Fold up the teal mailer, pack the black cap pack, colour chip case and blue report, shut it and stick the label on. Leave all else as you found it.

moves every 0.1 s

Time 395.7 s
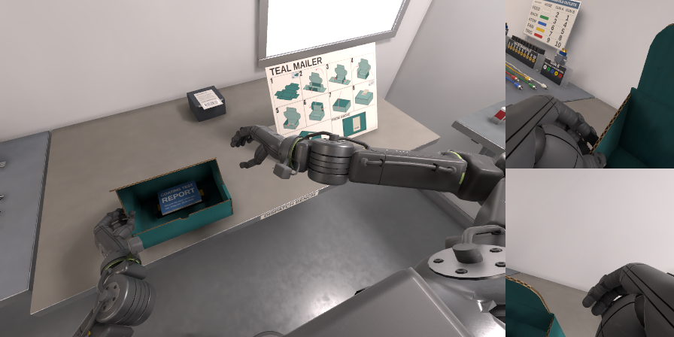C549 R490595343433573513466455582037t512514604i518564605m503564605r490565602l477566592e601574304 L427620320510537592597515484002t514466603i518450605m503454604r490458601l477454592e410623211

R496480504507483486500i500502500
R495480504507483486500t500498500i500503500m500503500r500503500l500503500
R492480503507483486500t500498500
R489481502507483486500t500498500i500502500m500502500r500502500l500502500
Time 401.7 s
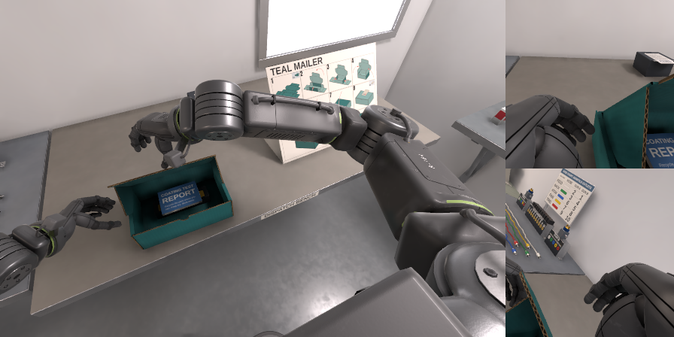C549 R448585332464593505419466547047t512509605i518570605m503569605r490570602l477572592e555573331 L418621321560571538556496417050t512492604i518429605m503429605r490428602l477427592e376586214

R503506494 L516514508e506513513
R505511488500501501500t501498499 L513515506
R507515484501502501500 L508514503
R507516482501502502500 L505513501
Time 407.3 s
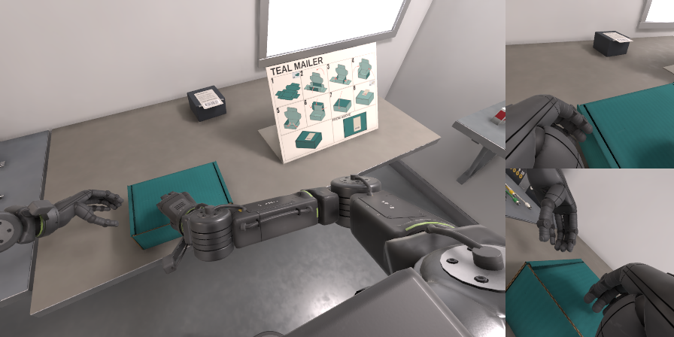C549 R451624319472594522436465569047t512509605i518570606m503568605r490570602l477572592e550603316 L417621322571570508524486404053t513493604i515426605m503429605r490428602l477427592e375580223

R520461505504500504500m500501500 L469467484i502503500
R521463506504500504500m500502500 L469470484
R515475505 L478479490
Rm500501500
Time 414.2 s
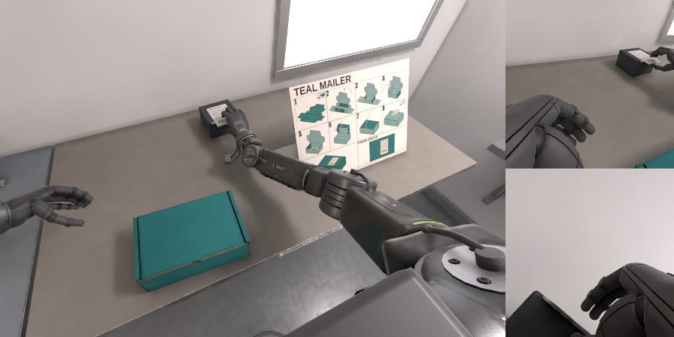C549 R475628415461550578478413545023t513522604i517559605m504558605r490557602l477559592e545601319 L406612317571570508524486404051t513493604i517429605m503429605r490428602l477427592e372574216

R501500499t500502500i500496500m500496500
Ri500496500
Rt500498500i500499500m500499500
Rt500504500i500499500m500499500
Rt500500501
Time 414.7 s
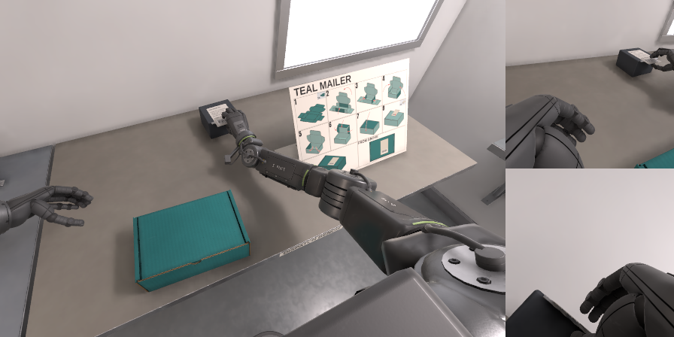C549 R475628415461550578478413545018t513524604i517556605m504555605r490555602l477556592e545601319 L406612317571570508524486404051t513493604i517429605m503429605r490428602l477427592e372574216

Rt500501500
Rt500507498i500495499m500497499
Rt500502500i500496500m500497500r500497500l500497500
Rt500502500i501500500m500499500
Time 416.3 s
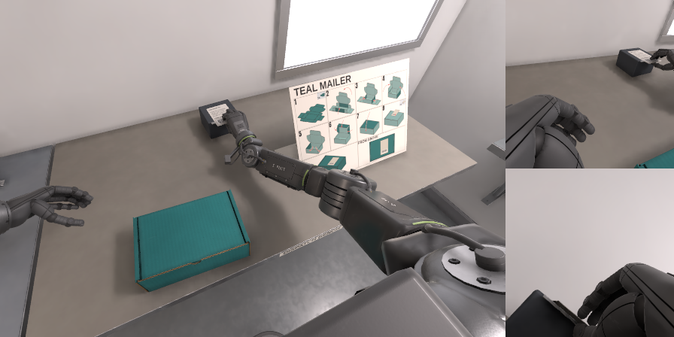C549 R475628415461550578478413545004t513532603i518549605m503550605r490549602l476551592e545601319 L406612317571570508524486404051t513493604i517429605m503429605r490428602l477427592e372574217

Rt501512496i500494498m500496499
Rt499496501i500500501m500499500
Rt500498501i500499500r500496500l500496500
Rt500504499i499496499m500499500
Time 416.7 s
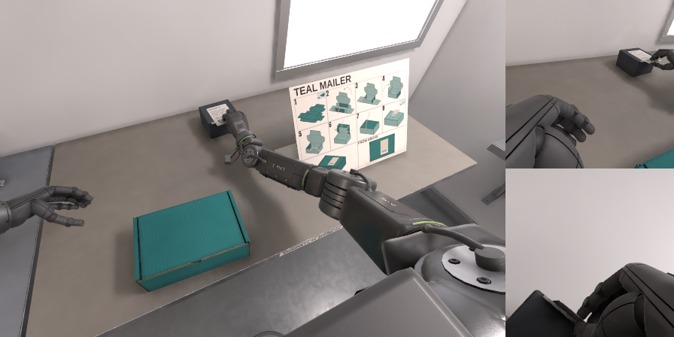C549 R475628415461550578478413545002t513533603i518547605m503549605r490547602l476549592e545601319 L406612317571570508524486404051t513493604i517429605m503429605r490428602l477427592e372574217

Rt501510496i499495497m500498499
Rt501510496i499495498
Rt501510496i500494498m500497499r500497499l501498500
R501499499i500493498
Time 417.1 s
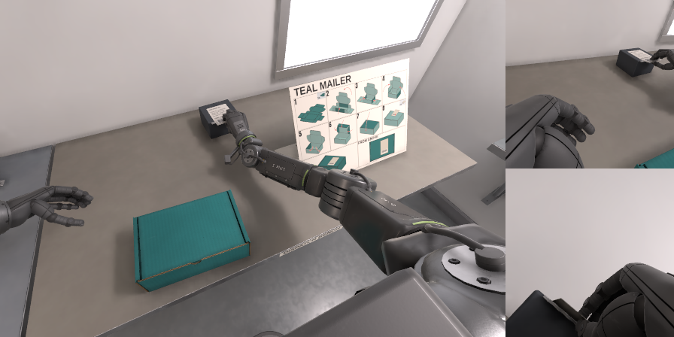C549 R475628415461550578478413545000t513536603i517547605m503547604r489546603l477546592e545601319 L406612317571570508524486404051t513493604i517429605m503429605r490428602l477427592e372574217

hold
Rr501497499
R501499498
R503497495
R505493491
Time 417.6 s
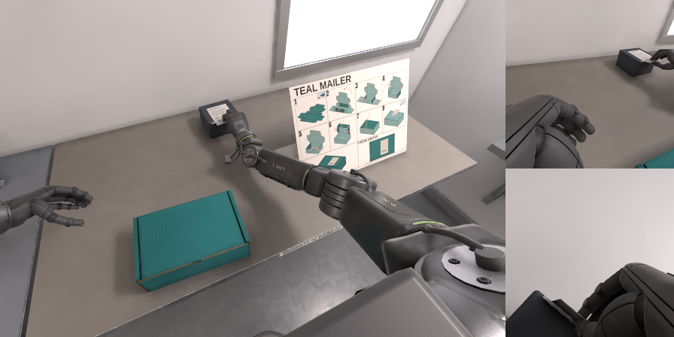C549 R475628414462550578478413545000t513536603i517546605m503547604r490545602l477545592e545601318 L406612317571570508524486404051t513493604i517429605m503429605r490428602l477427592e372574216

R507486487t501510496
R508479485
R507473488500499500500r500497499
R505469491t500507497i500493497r500499499
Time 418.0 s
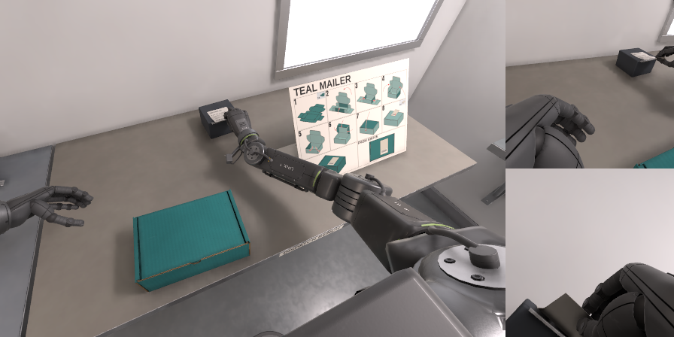C549 R477624411462550578478413545000t513538602i517546605m503547604r490543602l477545592e553603317 L406612317571570508524486404051t513493604i517429605m503429605r490428602l477427592e372574217

R505467492m500498499
R505465490e520490503
R508465485e524488503
R511465480e527487502
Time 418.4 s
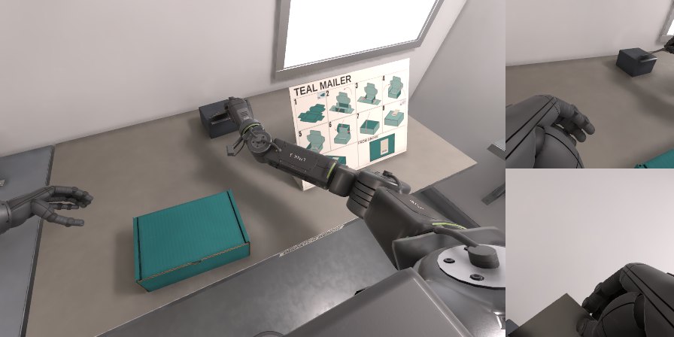C549 R478612408461550577477414545000t513537602i518546604m503547604r490543601l477545592e561600317 L406612317571570508524486404051t513493604i517429605m503429605r490428602l477427592e372574216

R513468475e529488499
R513471474e528488498
R510480480
hold
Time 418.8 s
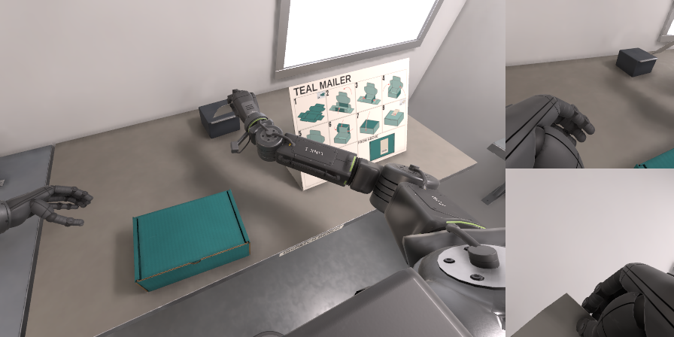C549 R482601399461550577477414545000t513537602i518545604m503547604r490543601l477545592e570595317 L406611318571570508524486404051t513493604i517429605m503429605r490428602l477427592e372574217

hold
hold
hold
hold
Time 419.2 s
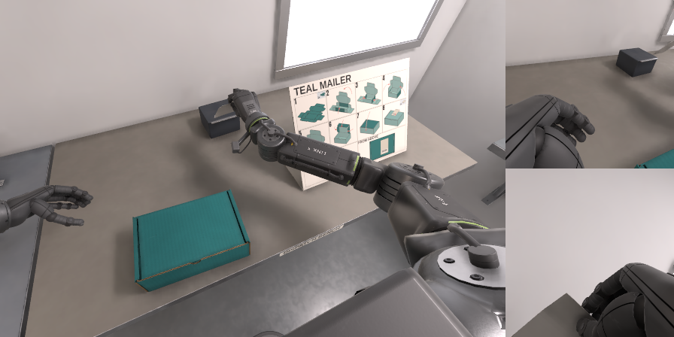C549 R483600398461550577477414545000t513537602i518545604m503547604r490543601l477545592e571595317 L406611318571570508524486404051t513493604i517429605m503429605r490428602l477427592e372574217

B496501499
B485505495
B469509489
Rm501497499r500501500 B456514484
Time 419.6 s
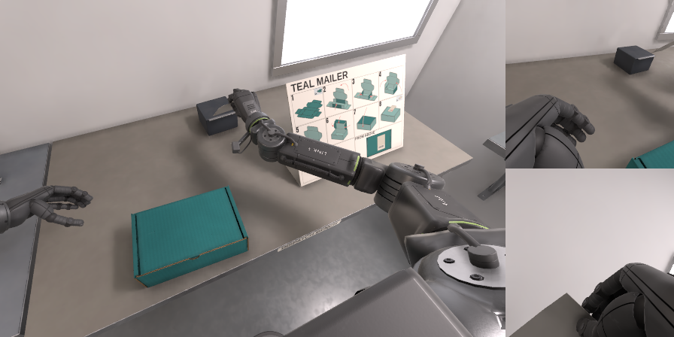C549 R483601397461551577477414545000t513537602i518545604m503547604r490543601l477545592e573595311 L407612316571570507524485404051t513493604i517429605m503429605r490428602l477427592e372573212

B449516482
B449516482
B456513484
B469510489
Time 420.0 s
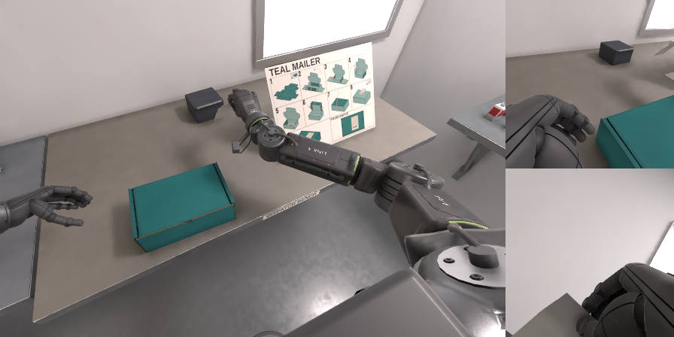C549 R483599399461550578477413544000t513537602i518545604m504547605r490544601l477545592e571595316 L406611318571570508524487404051t513493604i517429605m503429605r490428602l477427592e372574217

B485505495
hold
hold
hold
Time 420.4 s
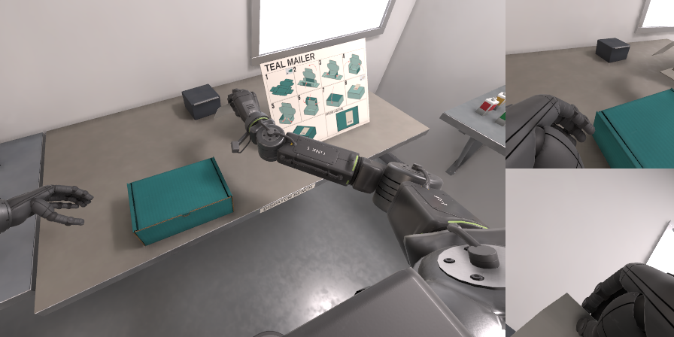C549 R483600399461550577477413545000t513537602i518545604m504547605r490544601l477545592e571595317 L406612318571570508524486404051t513493604i517429605m503429605r490428602l477427592e372574218

hold
hold
hold
hold
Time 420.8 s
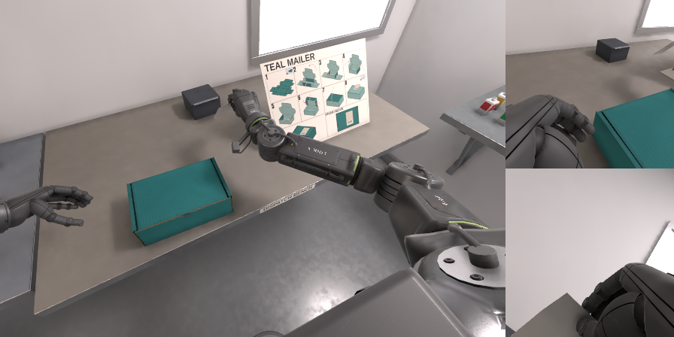C549 R483600398461550577477413545000t513537602i518545604m504547605r490544601l477545592e571595317 L406611318571570508524486404051t513493604i517429605m503429605r490428602l477427592e372574217

hold
Rt501507498m500496498
hold
hold
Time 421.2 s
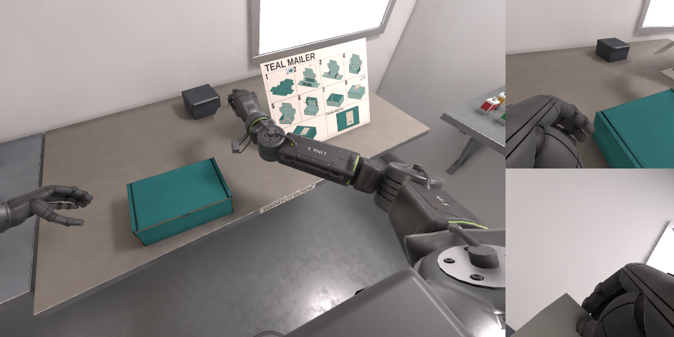C549 R483600398461550577477413545000t513537603i518545604m504546604r490544601l477545592e571595317 L406611317571570508524486404051t513493604i517429605m503429605r490428602l477427592e372574216

hold
R491499481 L503500503502506504500t500499500i500501500m500501500r500501500l500501500
R482499462500501500500 L506500507505513508500t500498500i500502500m500502500r500502500
R474499448 L508499509507517511500t500494500i500503500l500502500
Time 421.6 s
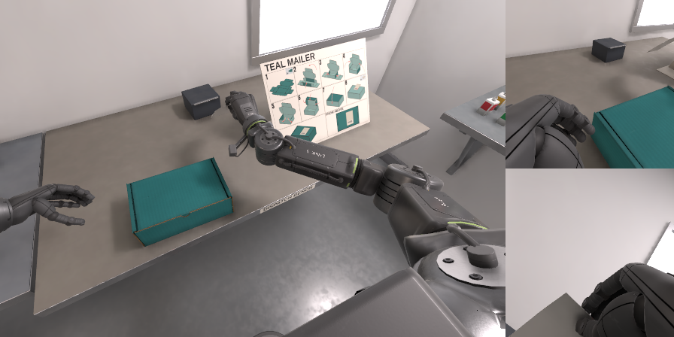C549 R480600393461550577477413545000t513537603i518545604m504546604r490544601l477545592e571596316 L407612318568573505519489402050t513492604i517430605m503429605r490429602l477428592e372574218

R473499445500502500500e489514495 L509499510507519512500t500498500m500502500r500502500l500500499
R472499444e485515495 L509499510507519512500t500495500i500503500r500502500l500502500
R472500444e481517494 L510500510507519512500t501489499i500506500m500504500r500502500l500502500
R472500444500501500500e478519492 L510500510507518512500t500498500i500501500m500501500r500502500l500502500
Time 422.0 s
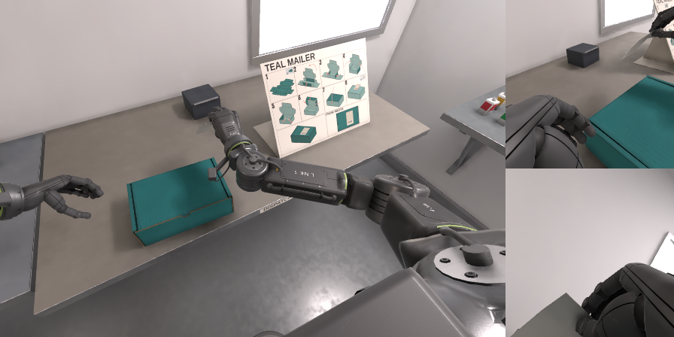C549 R470600374463550578478413545000t513537603i518545604m504546604r490544601l477545592e567601314 L409612322558582497497499400041t513486604i517434605m503432605r490431602l477430592e373576226

R473499444e474520491 L510500509507518512500t500494500i500504500m500503500r500502500l500502500
R473499444500501500500 L509499509507518512500t499505500i500499500m500501500
R473499445500501500500e466531478 L509500509507519512500t500503500m500502500r500502500l500502500
R472499445e462539465 L510500509507519512500i500499500
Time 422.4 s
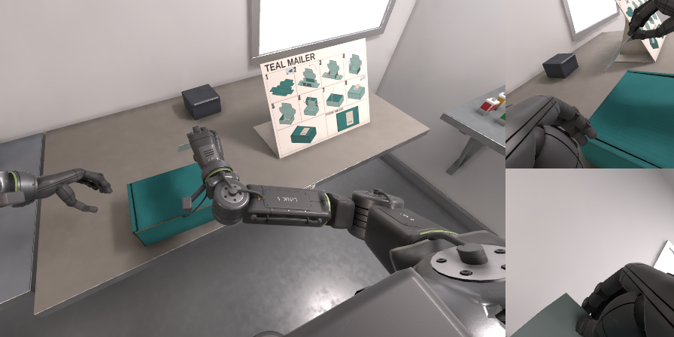C549 R461600355464550578479414546000t513537603i518545604m504546604r490544601l477545592e557610310 L412613325544589493474505403038t513485604i517435605m503434605r490433602l477432592e375578232

R474499448500502501500e461542455 L510500509508519512500t500500501i500501500m500502500r500502500
R483499463e472529464 L510500509508518513500t500495500i500503500m500501500l500501500
Re486514480 L510500509507518513500t500498500i500502500m500502500r500502500l500501500
R499499495501500500500 L510500510507518512500t500495499i500503500l500502500
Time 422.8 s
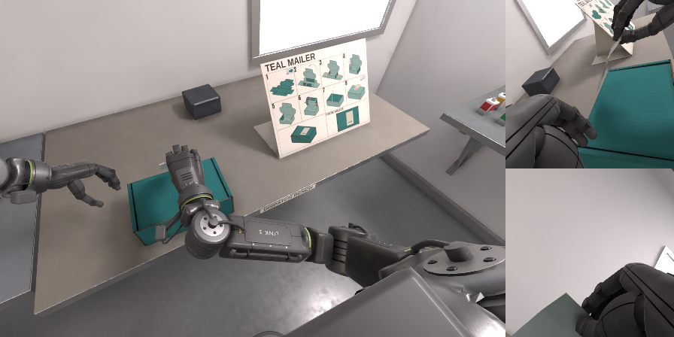C549 R454600342465550579480413546000t513537603i518545604m504546604r490544601l477545592e547621298 L415613329529596493452508412035t513483605i517437605m503436605r490435602l477433592e378578240

L510501509507519512500t499500500i500501500m500502500r500502500
L510501509507519512500t500496500i500502500m500501500l500502500
L510500508507519512500t500500501m500502500r500502500
L510500508507518512500t500497500i500502500m500501500l500502500
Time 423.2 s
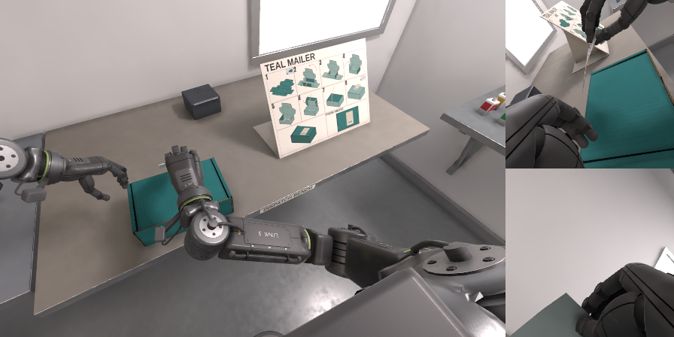C549 R453600341465550579480413545000t513537603i518545604m504546604r490544601l477545592e547621297 L417614332513599496433506426030t513481605i517439605m503438605r490437602l477435592e380578245

L509500508507517512500t500501500i500501500m500501500
L507500505505512508500
L504500502t500502500i500499500
hold
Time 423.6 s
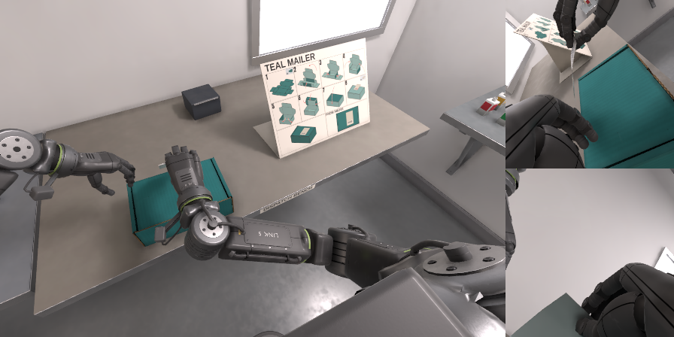C549 R453600341465550579480413545000t513537603i518545604m504546604r490544601l477545592e547621297 L419614335503600502421503438030t512482605i517440605m503439605r490438602l477437592e382578249

hold
R501508499500503500500e496507489
R501517500500505500500e493512480 L503500501
R501523498500506500500e493513477 L513501506500501501500
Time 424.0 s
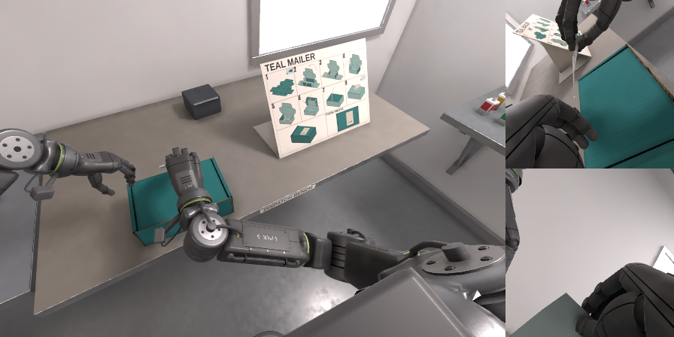C549 R453602341467550580481413546000t513537603i518545604m504546604r490544601l477545592e546622294 L419614335503600502421503438031t512482605i517439605m503439605r490438602l477437592e382578250

R502523494500505500500 L525503512500502501500
R505523490 L534504517
R506523487e505508481 L537505519500502500500
R507523486e506509476 L537505520500503500500
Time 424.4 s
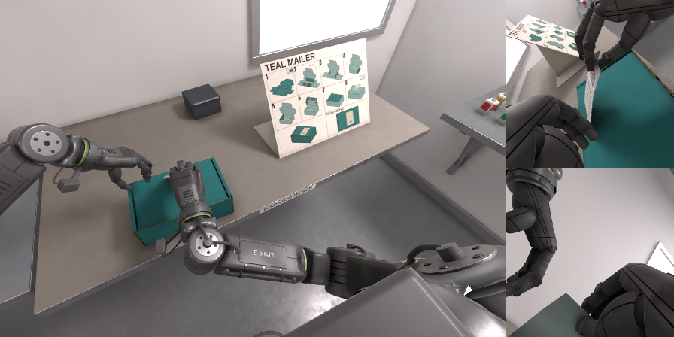C549 R454610339471550582483413547000t513537603i518545604m504546604r490544601l477545592e546626288 L429616340502600501420502440031t512482605i517439605m503439605r490438602l477437592e386579257

R506523486 L537505519
R505524487 L537505519501502500500e522500526
R504524490 L537505518501502500500
R503522492 L535507518501503500500
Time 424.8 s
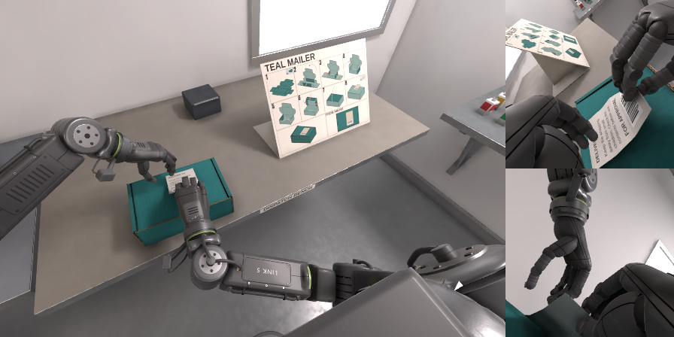C549 R456619335471550582483413547000t513537603i518545604m504546604r490544601l477545592e548628281 L441618347502600501418502443031t512482605i517439605m503439605r490438602l477437592e394579266

R503518495 L531509516
R502511497 L521514510
Rt501506498i499495499l500499500 L511518504
R500500500t500502499i500498499m500499499 L504518501
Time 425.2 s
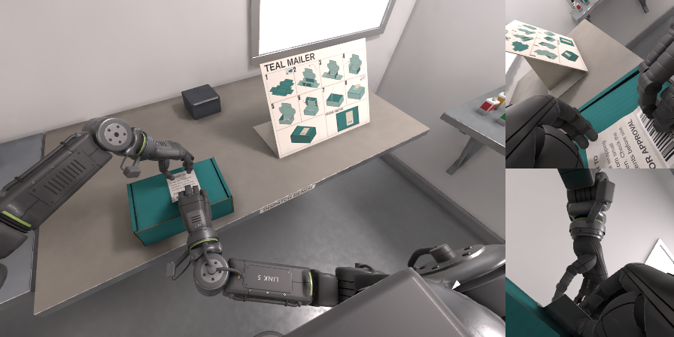C549 R456624333471550582483413547000t514537603i518545605m504546604r490545601l477545592e549628280 L449622351502600501417502444031t512482605i517439605m503439605r490438602l477437592e400581271

R499497501t500499500i500501500m500501500l500501500 L501516499
R499495501t500499500i500502500m500502500r500501500l500502500 L501510499
R499495501t500501500i500501500m500501500r500500499l500501500 L500507499
R499496502t500499500i500501500m500501500r500501500l500501500
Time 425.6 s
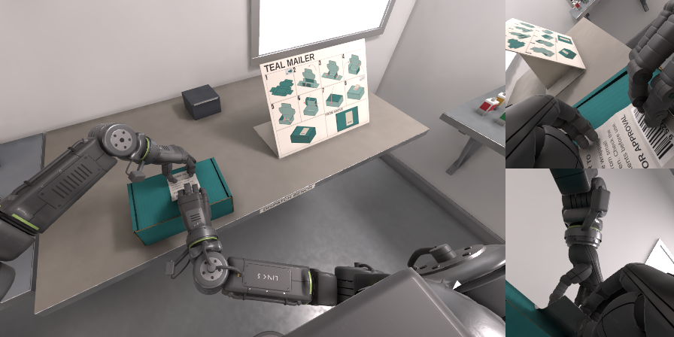C549 R456623334471550582483413547000t513535603i518547605m504547604r490545601l477546592e549628281 L450625352502600502417503444031t512482604i517439605m503439605r490438602l477437592e401583272

R499496503t500498500i500502500m500502500r500502500l500503500
R500495503t500488500i500509500m500509500r500508501l500508500
R500495503t500492501i500503501m500502501r500505501l500505500
R500495502t500486501i500507501m500506501r500509501l500508500
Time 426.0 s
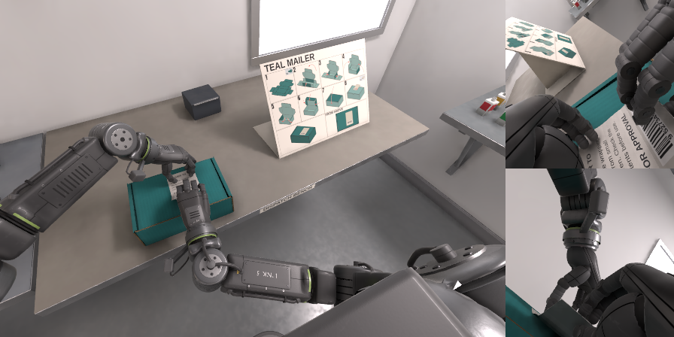C549 R456621335471550582483413547009t513530603i518551605m504552604r490550602l477550592e548628281 L450625352502600501417502444032t513483604i517439605m503439605r490438602l477437592e401583272

R500496502t500485500i500507500m500506501r500509500l500510500
R500497501t499485500
Rt499489499m500505500
hold
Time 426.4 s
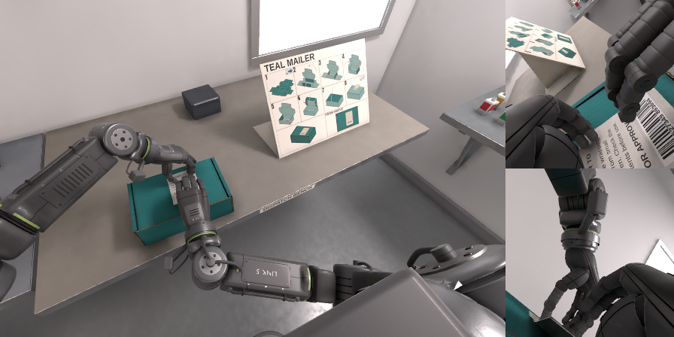C549 R456620336471550582483413547031t513514604i518559605m504558605r490559602l477560592e548628282 L450625352502600501417502444032t513483604i517439605m503439605r490438602l477437592e401583272

R501499499t499499500
R503499494t499501500 Lt500499500
R505498487t499503500 Lt500499501
R507498482t499503500
